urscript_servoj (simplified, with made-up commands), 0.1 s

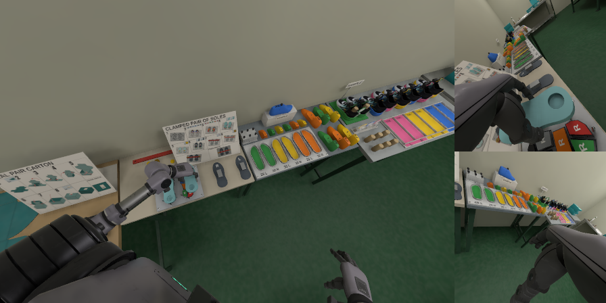R joints -51 59 134 2 -44 57, 296 -373 251, 0 0 -100, 100 0 0, 96, tips 15 -12 123, 26 105 124, 5 106 125, -16 106 122, -40 102 103. L joints -30 31 115 44 -48 -28, 306 336 127, 0 -1 -100, -83 55 0, 37, tips 14 -10 124, 23 -79 126, 5 -45 62, -12 -42 56, -28 -40 51. Torso joints 657. Base. Head 32 64. Camera 213 33 949, 37 23 -90, 53 -85 0
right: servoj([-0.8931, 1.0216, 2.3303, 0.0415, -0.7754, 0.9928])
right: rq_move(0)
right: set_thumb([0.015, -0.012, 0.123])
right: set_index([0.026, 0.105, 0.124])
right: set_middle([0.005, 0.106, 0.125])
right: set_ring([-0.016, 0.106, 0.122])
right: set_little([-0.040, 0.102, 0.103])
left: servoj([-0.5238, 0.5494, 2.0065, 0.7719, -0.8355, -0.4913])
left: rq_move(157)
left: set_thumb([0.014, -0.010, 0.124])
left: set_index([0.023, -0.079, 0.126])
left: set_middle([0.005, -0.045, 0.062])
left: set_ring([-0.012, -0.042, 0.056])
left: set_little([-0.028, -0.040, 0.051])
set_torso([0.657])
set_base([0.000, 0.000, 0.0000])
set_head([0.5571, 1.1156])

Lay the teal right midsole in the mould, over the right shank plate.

right: servoj([-0.8985, 1.0302, 2.3293, 0.0322, -0.7726, 1.0067])
left: servoj([-0.6209, 0.6454, 1.9987, 0.8209, -0.7134, -0.4757])
left: rq_move(197)
left: set_thumb([0.017, -0.028, 0.122])
left: set_index([0.022, -0.063, 0.123])
left: set_little([-0.027, -0.040, 0.051])
set_base([0.000, 0.000, 0.0001])
